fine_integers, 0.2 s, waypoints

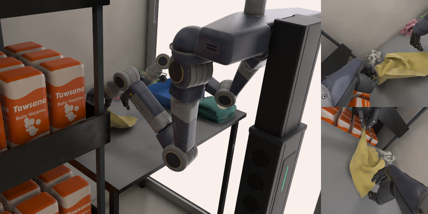R 532 24 865, 6 7 -100, 47 88 9, 28, tips 15 25 124, 21 68 126, 4 69 125, -12 69 122, -27 71 109. L 465 247 942, 21 1 -98, -98 -6 -21, 0, tips 16 -42 122, 22 -57 125, 4 -58 124, -12 -54 122, -27 -55 110. Base. Camera -534 972 1560, 62 -65 -44, -70 -71 6
53249,2367,86473,7521,30075,1337,2814,1486,2536,12434,2098,6842,12576,353,6857,12538,-1219,6887,12189,-2743,7122,10932,46474,24656,94202,-21714,20458,-2137,8,1614,-4241,12175,2150,-5738,12482,409,-5759,12426,-1250,-5419,12198,-2748,-5535,10951,0,0,0

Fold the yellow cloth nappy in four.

52892,4134,83973,4204,31018,988,4189,1510,1797,12435,2098,7492,12577,353,7501,12540,-1219,7538,12191,-2744,7769,10935,46530,24623,94209,-21786,20447,-2066,0,1693,-5434,11672,2074,-4831,12154,424,-5453,12304,-1249,-5396,12193,-2742,-5531,10952,65,28,0
